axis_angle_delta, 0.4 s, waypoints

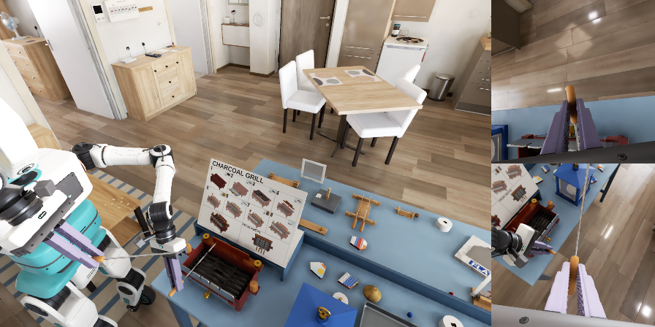R 470 -174 461, 45 6 -89, 14 -99 0, 13. L 558 -58 155, 25 -42 -87, -90 23 -37, 13. Base. Camera 909 -403 984, -22 76 -61, 97 25 -3

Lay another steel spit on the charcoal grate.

right position: -0.1 0.0 0.0; rotation: -0.45 0.87 -0.20 0.1; gripper: 0.0
left position: 0.3 0.8 0.0; rotation: 0.75 -0.63 -0.19 0.2; gripper: 0.0
base: 0.0 0.0 0.1
